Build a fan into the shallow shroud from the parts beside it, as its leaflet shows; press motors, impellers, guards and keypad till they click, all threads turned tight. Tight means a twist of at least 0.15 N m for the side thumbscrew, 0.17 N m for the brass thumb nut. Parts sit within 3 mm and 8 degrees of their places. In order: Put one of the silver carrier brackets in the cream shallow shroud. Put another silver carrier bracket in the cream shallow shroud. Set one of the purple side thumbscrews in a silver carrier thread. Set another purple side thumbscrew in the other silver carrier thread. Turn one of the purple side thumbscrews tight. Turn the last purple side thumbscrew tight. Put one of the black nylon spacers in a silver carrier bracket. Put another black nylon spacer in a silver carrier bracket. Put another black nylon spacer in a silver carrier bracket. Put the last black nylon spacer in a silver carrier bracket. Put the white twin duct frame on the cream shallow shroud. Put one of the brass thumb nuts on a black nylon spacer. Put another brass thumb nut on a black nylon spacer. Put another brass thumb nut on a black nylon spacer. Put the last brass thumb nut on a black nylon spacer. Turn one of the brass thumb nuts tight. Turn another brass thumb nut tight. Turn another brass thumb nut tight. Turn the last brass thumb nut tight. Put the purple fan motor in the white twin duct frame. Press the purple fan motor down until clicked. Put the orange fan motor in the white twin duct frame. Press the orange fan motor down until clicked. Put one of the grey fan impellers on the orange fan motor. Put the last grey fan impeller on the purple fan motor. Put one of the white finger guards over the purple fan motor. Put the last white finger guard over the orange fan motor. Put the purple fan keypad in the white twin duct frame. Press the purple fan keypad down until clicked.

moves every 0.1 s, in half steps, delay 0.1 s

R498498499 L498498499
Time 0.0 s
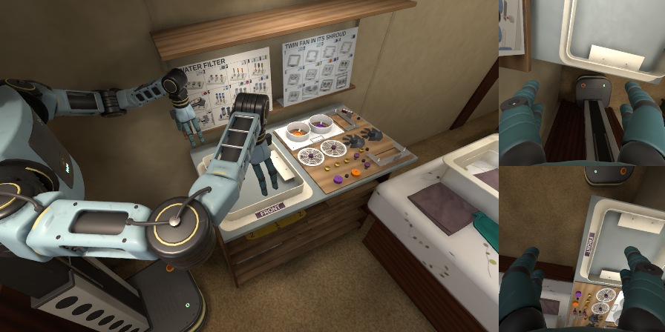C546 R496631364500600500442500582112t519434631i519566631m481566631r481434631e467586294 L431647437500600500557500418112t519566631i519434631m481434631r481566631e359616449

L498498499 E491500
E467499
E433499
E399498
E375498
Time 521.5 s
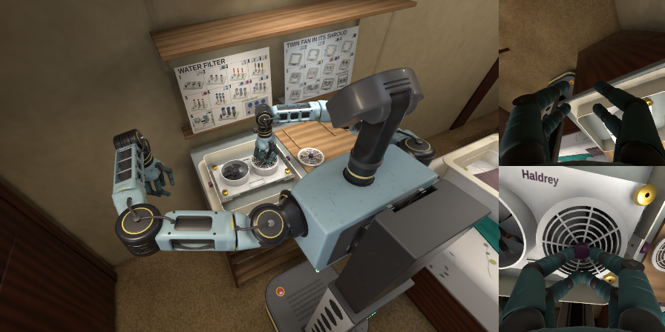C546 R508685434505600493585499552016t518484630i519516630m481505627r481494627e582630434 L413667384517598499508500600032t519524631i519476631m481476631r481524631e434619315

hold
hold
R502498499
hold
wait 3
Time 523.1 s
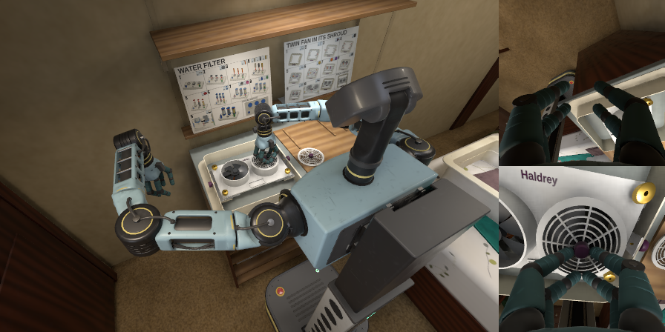C546 R508684434506600492586499551021t518481631i519519631m481509627r481490627e582630434 L413667384517598499508500600032t519524631i519476631m481476631r481524631e434619314

R502494499500502500500t500497500i500503500m500508502r500494502
R504478499500500500500m500509502r500492502
R511464503m500509503r500492502
R534462510498508501500i500501500r500494502
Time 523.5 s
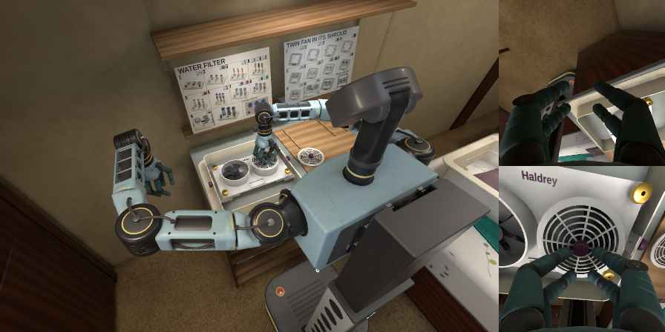C546 R508683434506600492586499551028t518478631i519522631m481517629r481483629e582629434 L413667384517598499508500600032t519524631i519476631m481476631r481524631e434619314

R563470521493522502500
R598486534491538502500m500502501r500498501
R623502544487546500500
R636516548486552498500r500499500
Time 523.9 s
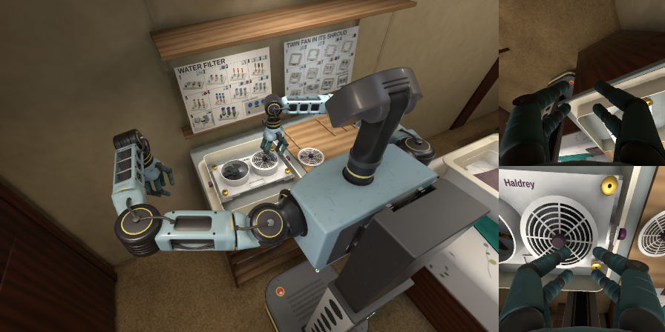C546 R519678438503599488592502539029t518478631i519522631m481522631r481479631e591628437 L413667384517598499508500600032t519524631i519476631m481476631r481524631e434619315

R640524549484552497500
R638530548485550495500
R636534548485546495500
R626536545487540494500
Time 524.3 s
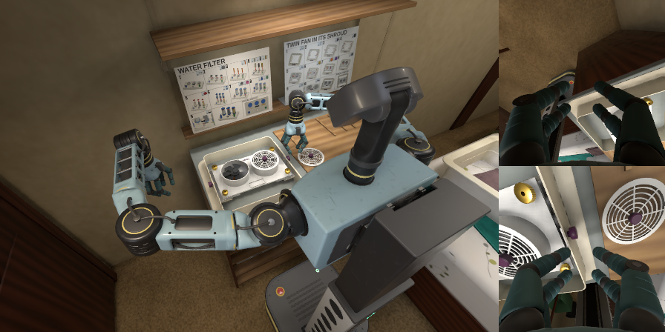C546 R541682446499598480599503510029t518478631i519522631m481522631r481478631e614631439 L413667384517598499508500600032t519524631i519476631m481476631r481524631e434619314

R612536538491532495500
R591532530493522496500
R570526523497512497500
R542516513499506498500
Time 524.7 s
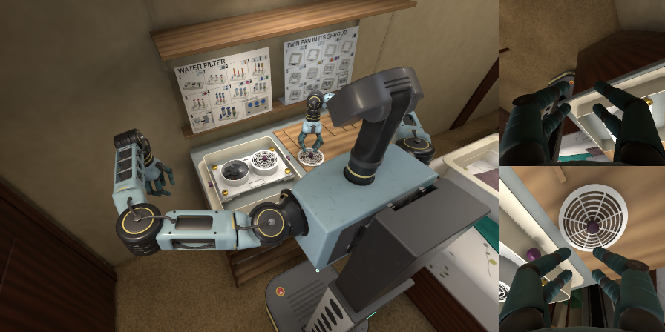C546 R559688453497597474600501491029t518478631i519522631m481522631r481478631e630634436 L413667384517598499508500600032t519524631i519476631m481476631r481524631e434619314

R521508506
R506502500
hold
hold
R501516498
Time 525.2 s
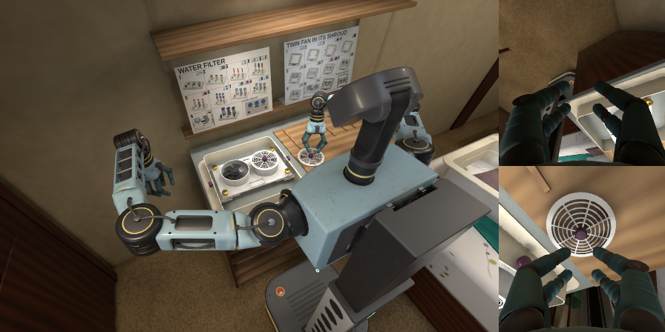C546 R563690454498597474599500490029t518478631i519522631m481522631r481478631e633634434 L413667384517598499508500600032t519524631i519476631m481476631r481524631e434619315

R501534498
R499552496
R499558496t500505500i500495500m500495500r500505500
R501552496t500509500r500509500
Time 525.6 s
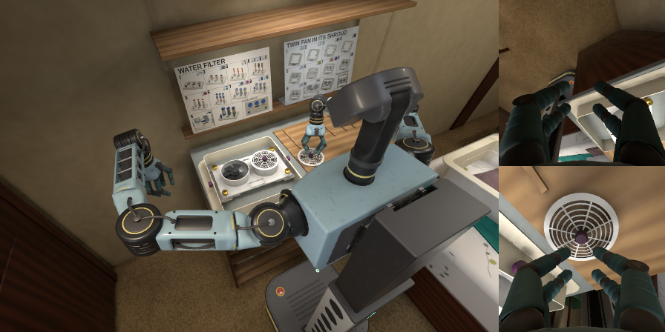C546 R563694454498597474599500490029t518478631i519522631m481522631r481478631e633636434 L413667384517599499508500600032t519524631i519476631m481476631r481524631e434619315

R502540499t500504500i500495500m500495500r500504500
R502524499t500505500i500495500m500495500r500504500
Rt501500500i500499500m500495500r500503500
Rt500504499i500494498m500495498r500505498
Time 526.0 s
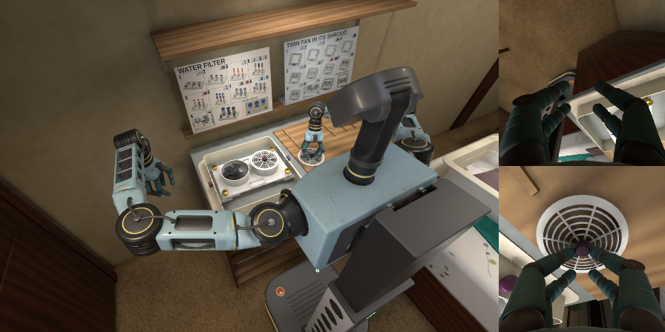C546 R563702454498597474600500490019t518483631i519518631m481517631r481484631e632638434 L413667384517599499508500600032t519524631i519476631m481476631r481524631e434619315

Rt500508497i500487495m500490496r500510496
Rt500511496i500483493m500487494r500514494
hold
R501486498t500511496i500483494
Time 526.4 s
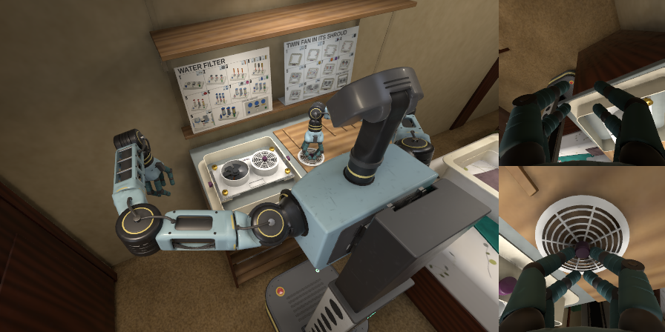C546 R563702454498597474599500490017t518484631i519517631m481507628r481493628e632639434 L413667384517599499508500600032t519524631i519476631m481476631r481524631e434619315

R499464498500502500500
R479436494500508500500e489476507
R452416485502520499500e475466513
R418410473505534497500
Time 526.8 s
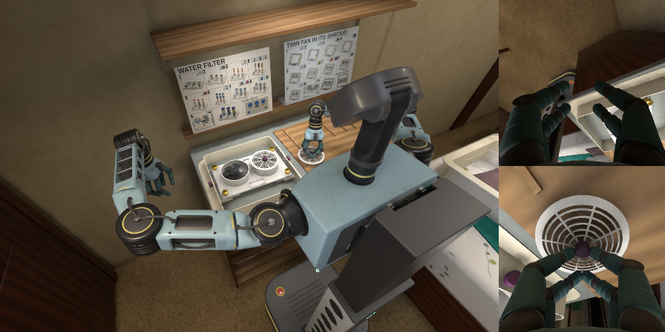C546 R562697454497597474599500489016t518485631i519517631m481507628r481494627e632637434 L413667384517599499508500600032t519524631i519476631m481476631r481524631e434619315

R392416465506546495500
R372428459505556497500
R363442456505562497500
R357454454504566499500
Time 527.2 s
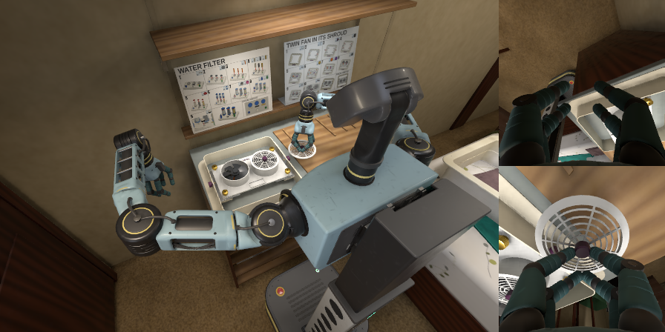C546 R545683449494597478594498466016t518485631i519517631m481507628r481494627e622632438 L413667384517599499508500600032t519524631i519476631m481476631r481524631e434619315

R356464452504568501500
R354470451504568501500
R354476451503568503500
R351480453501570504500
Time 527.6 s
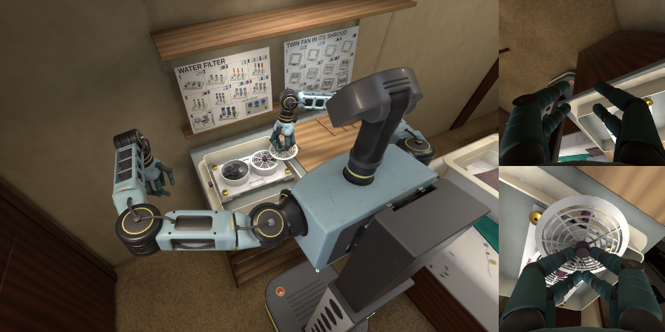C546 R521676441488598485574499433016t518485631i519517631m481507628r481494627e603628439 L413667384517599499508500600032t519524631i519476631m481476631r481524631e434619315

R351486453500570506500
R353492453500570506500
R353496453500568508500
R363500456500564508500
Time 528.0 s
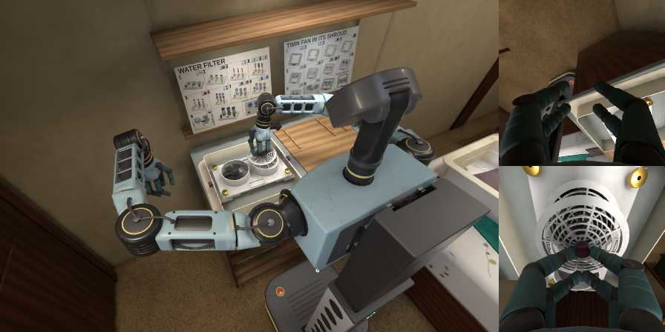C546 R495674433482598491542500409016t518485631i519517631m481507628r481494627e582626434 L413667384517599499508500600032t519524631i519476631m481476631r481524631e434619314

R376506460499556510500
R403516468500544508500
R435530480500530506500
R466532490
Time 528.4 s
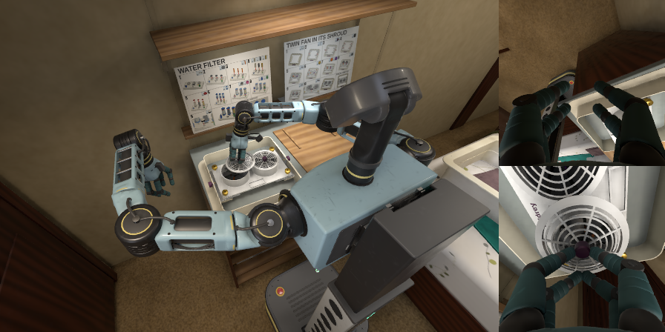C546 R471675425476597498507500400016t518485631i519517631m481507628r481494627e561626420 L413667384517599499508500600032t519524631i519476631m481476631r481524631e434619315

R486524498
R498510499
hold
R504500499499500502500
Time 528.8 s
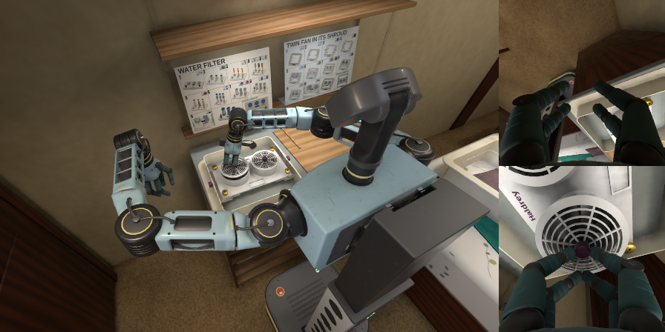C546 R468679425475597499502500400016t518485631i519517631m481507628r481494627e559627418 L413667384517599499508500600032t519524631i519476631m481476631r481524631e434619315

hold
hold
R504510499
R506520500
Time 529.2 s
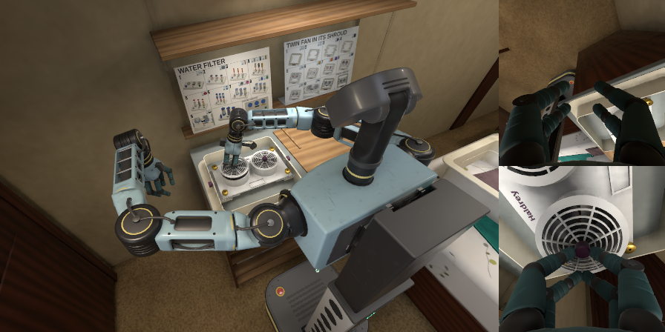C546 R468679425474597499502500400016t518485631i519517631m481507628r481494627e559627419 L413667384517598499508500600032t519524631i519476631m481476631r481524631e434619315

R506524500
R506520500
R504512499
hold
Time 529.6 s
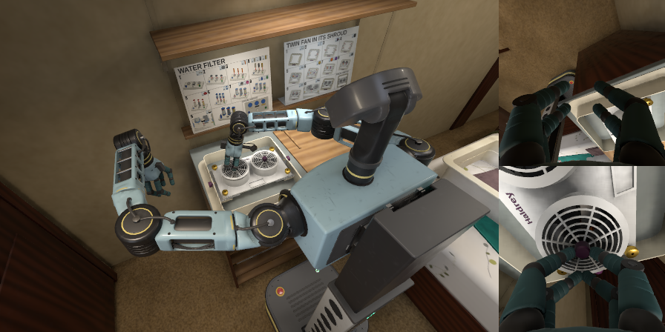C546 R468683425474597499502499400016t518485631i519517631m481507628r481494627e559629419 L413667384517598499508500600032t519524631i519476631m481476631r481524631e434619315

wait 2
R504504499t500513495i501480492m500491496r500509496
R504510499t500515494i501477490m500489495r500511495
R504516499i501477490m500488494r500511494
R502522499i501477490r500511494
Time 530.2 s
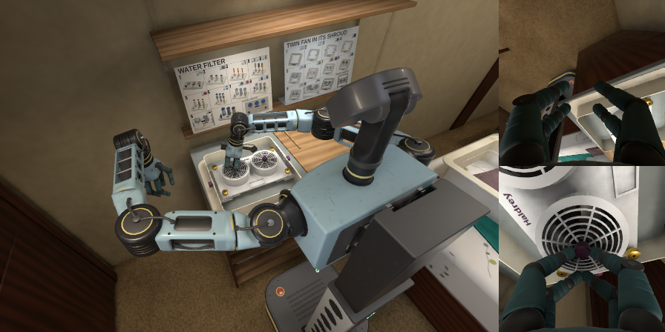C546 R468684425474597499502500400016t518485631i519517631m481506628r481495627e560630419 L413667384517599499508500600032t519524631i519476631m481476631r481524631e434619315

R502526499i501477490
R502530499
R502532501
hold
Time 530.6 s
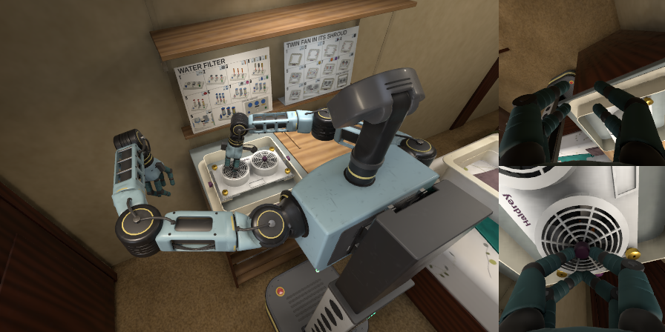C546 R468684425474597499502500400016t518484630i519516630m481506628r481495627e559630418 L413667384517599499508500600032t519524631i519476631m481476631r481524631e434619315

R504528499499500502500
hold
hold
hold
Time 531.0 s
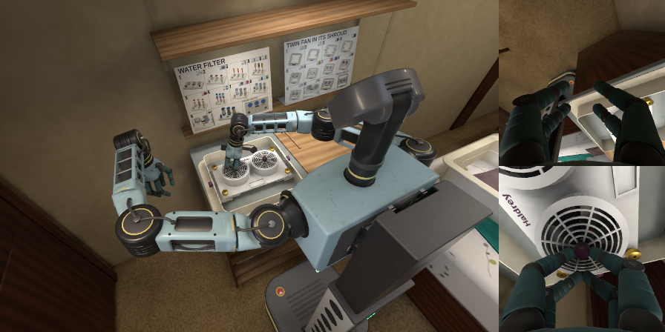C546 R468684425474597499502500400016t518484630i519516630m481506628r481495627e559630418 L413667384517599499508500600032t519524631i519476631m481476631r481524631e434619315

R504520499
R504510499
R504500499
R504494499
R504492499
